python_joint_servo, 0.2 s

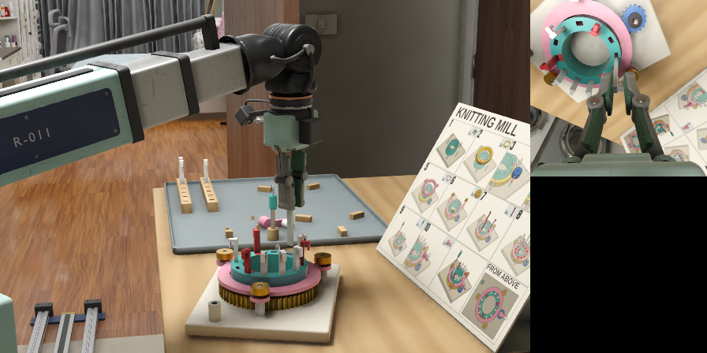R joints 13 100 68 68 0 -100 -105, 623 -129 156, 0 0 -100, 100 5 0, 12. Torso joints 666. Base. Camera -260 -863 479, 72 64 -24, 66 -75 -1
arm.servo_j([0.221, 1.751, 0.068, 0.068, -0.002, -1.749, -1.841])
arm.gripper.move(0.012)
torso.move(0.666)
base.move(0.000, 0.000, 0.000)

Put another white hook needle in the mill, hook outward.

arm.servo_j([0.221, 1.746, 0.068, 0.068, -0.002, -1.744, -1.840])
arm.gripper.move(0.000)
